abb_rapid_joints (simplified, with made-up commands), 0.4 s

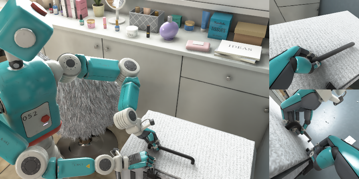R joints 52 -12 -69 51 -14 -2 50, 395 214 733, 37 58 -72, 39 61 69, 0, tips 13 28 53, 14 19 76, 4 29 49, -7 26 44, -15 26 39. L joints 55 68 -71 119 -154 85 12, 369 271 738, 77 -6 -63, 31 -84 45, 0, tips 10 -25 82, 14 -35 83, 3 -30 79, -6 -22 75, -10 -37 71. Torso joints 223. Camera 742 -193 1425, -58 56 -59, 69 72 -1
T_ROB_R: MoveAbsJ [52.1,-12.1,-69.3,51.4,-13.8,-1.5,50.4], v10, fine, tool0;
T_ROB_R: g_MoveTo 0.0;
T_ROB_R: Set_thumb [13.5,27.9,53.4];
T_ROB_R: Set_index [13.7,19.2,75.7];
T_ROB_R: Set_middle [4.3,29.0,48.9];
T_ROB_R: Set_ring [-6.8,26.1,43.6];
T_ROB_R: Set_little [-15.0,26.0,39.5];
T_ROB_L: MoveAbsJ [55.0,68.1,-71.5,118.6,-153.7,84.9,11.5], v10, fine, tool0;
T_ROB_L: g_MoveTo 0.0;
T_ROB_L: Set_thumb [10.1,-24.9,81.7];
T_ROB_L: Set_index [14.0,-35.1,82.5];
T_ROB_L: Set_middle [3.4,-29.9,79.4];
T_ROB_L: Set_ring [-6.2,-22.0,75.3];
T_ROB_L: Set_little [-9.8,-36.9,70.9];
Set_torso [223.0];

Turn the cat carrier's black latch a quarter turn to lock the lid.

T_ROB_R: MoveAbsJ [51.4,-13.7,-67.3,49.1,-15.0,-0.3,49.4], v30, fine, tool0;
T_ROB_R: Set_thumb [14.0,29.8,53.4];
T_ROB_R: Set_index [8.0,48.9,84.4];
T_ROB_R: Set_middle [4.3,29.1,48.6];
T_ROB_R: Set_ring [-6.9,26.1,44.4];
T_ROB_R: Set_little [-14.9,25.3,40.1];
T_ROB_L: MoveAbsJ [54.6,67.3,-71.8,118.1,-154.5,85.1,12.7], v10, fine, tool0;
T_ROB_L: Set_thumb [14.1,-49.9,66.7];
T_ROB_L: Set_index [12.6,-20.8,75.1];
T_ROB_L: Set_middle [3.4,-30.2,79.3];
T_ROB_L: Set_ring [-7.3,-27.3,78.5];
T_ROB_L: Set_little [-18.8,-35.4,72.0];
